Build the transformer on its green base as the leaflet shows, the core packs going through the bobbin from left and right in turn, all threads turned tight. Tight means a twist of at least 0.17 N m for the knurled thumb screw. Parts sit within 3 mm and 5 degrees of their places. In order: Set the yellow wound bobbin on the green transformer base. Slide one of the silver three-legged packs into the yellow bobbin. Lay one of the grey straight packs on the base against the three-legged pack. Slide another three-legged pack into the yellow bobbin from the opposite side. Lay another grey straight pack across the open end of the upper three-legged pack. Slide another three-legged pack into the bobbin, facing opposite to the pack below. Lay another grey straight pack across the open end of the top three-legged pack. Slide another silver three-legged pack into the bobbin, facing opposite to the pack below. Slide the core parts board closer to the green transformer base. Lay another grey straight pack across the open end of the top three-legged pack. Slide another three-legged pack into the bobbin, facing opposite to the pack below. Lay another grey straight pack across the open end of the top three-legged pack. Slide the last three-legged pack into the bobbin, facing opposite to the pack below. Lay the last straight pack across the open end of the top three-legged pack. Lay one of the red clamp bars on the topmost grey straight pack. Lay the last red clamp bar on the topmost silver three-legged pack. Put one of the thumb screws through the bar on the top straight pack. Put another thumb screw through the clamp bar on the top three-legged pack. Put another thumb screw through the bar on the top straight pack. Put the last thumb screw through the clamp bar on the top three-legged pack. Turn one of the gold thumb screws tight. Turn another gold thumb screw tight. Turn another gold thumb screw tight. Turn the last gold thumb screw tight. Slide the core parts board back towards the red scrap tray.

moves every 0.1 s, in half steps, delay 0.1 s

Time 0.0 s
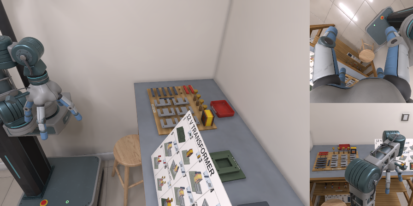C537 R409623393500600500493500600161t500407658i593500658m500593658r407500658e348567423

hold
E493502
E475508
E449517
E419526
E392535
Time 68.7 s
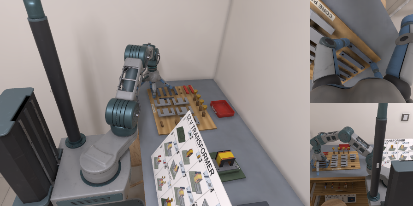C537 R501680526503600501483500598093t500445657i621500641m500556658r378500640e483589459

Ri497500502
R500498500i497500502r502500501
R500492500
R501478498
R501460498r505500504
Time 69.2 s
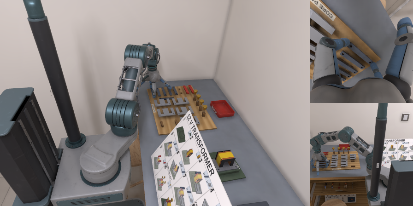C537 R501679526503600501483500598093t500445658i616500644m500556658r383500644e483589459

R507450486500506500500
R518448466500512500500
R536452441500520500500
R551460416500528500500
R561468401499534502500
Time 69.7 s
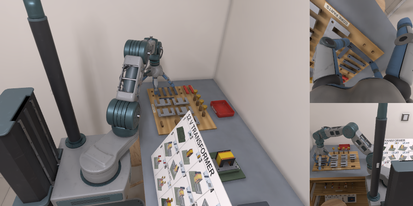C537 R506666517503600501493499600093t500445658i616500644m500556658r387500647e485581452

R563474393499538502500i500500501r499500499e521450423
R567478390499538502500e517458423
R565482389497538501500i499500502e516466425
R567486388497538501500i496500503r501500500
R567488390498538499500i497500502
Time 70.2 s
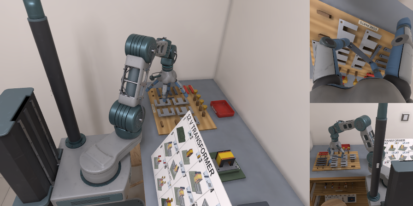C537 R523660489503600500527499596093t500445658i616500645m500556658r387500647e490569431

R565490389498538499500i500500499
R565492389497538501500i499500500
R567494390499538502500
R567496390499538502500
R565498389498538499500
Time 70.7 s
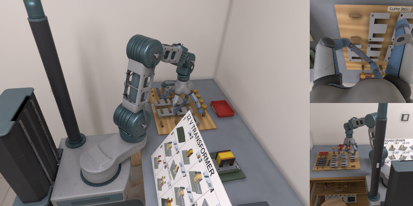C537 R542658457502600500562499579093t500445658i613500647m500556658r388500647e495564410

R565500389498538499500
R567500390498538499500
R567502390498538499500
R565504389498536499500
R564506391498536499500
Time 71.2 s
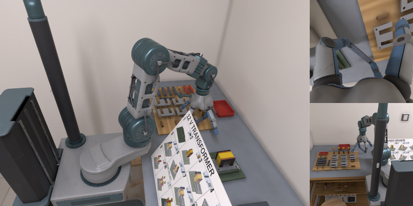C537 R558659430502600498583500556093t500445658i613500647m500556658r388500647e499563400

R566510392498538499500
R563514395498536499500
R557518406500532500500
R547522421501528498500
R533530444499520497500
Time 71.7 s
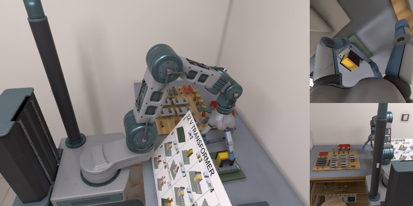C537 R574662403501600497596500527093t500445658i613500647m500556658r388500647e510564391

R519536471498510499500
R508534488
R503526497
R498516499
R499508502
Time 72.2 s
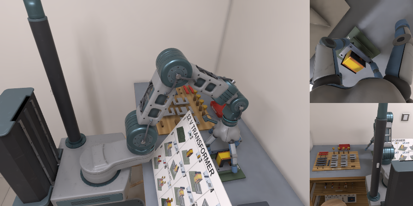C537 R578670397501600497598500520093t500445658i613500647m500556658r388500647e517567389

R499504502
hold
hold
hold
R501508498498502499500
R503518497
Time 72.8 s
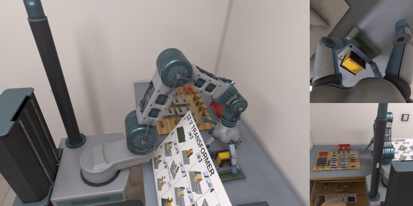C537 R578671397501600496598500520093t500445658i613500647m500556658r388500647e518567389

R505524498
R504524495498500499500
R502516494
R501510498
R501504498
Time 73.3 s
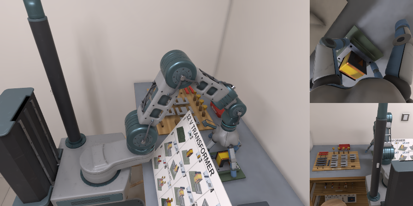C537 R579677396501600495598500519093t500445658i613500647m500556658r388500647e521569390

hold
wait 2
Rt500502500m500498500
Rt500501500m500501500
Rt500498500m500502500
Rt500496500m500504500
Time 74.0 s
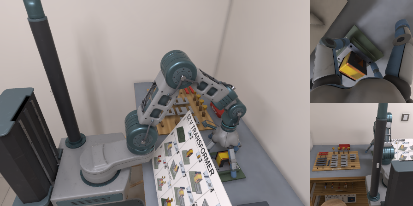C537 R579677396501600495598500519094t500444658i613500647m500557658r388500647e521569390

Rm500503500
Rt500497500i502500499m500502500r498500499
Ri507500495r493500495
Ri508500494r492500494
Ri508500494r492500494
Ri506500495r494500495
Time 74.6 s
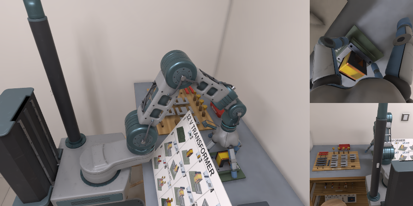C537 R579677396501600495598500519101t500440658i617500643m500560658r383500644e521569390

R500496500r496500496
R500490500i502500498r497500498
R500474500
R500456500
R499444504500496500500
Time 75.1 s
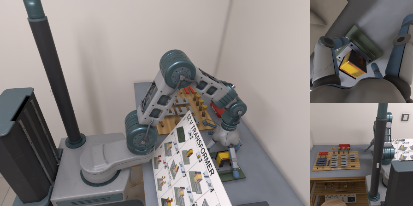C537 R579675396502600495598499519101t500440658i624500638m500560658r376500638e520568389

R496442511500490500500
R492450529502474501500
R484462552501454503500
R476474568501436504500
R467480580502424505500
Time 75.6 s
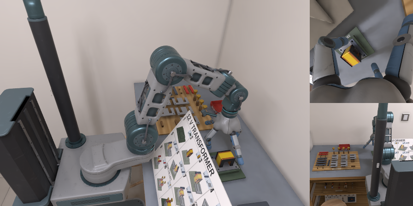C537 R577661402502600496593500538101t500440658i624500638m500560658r376500638e512565390

R462486582503418503500
R460488581504418501500
R457492580504416501500
R453494579503416503500
R450498576504416501500
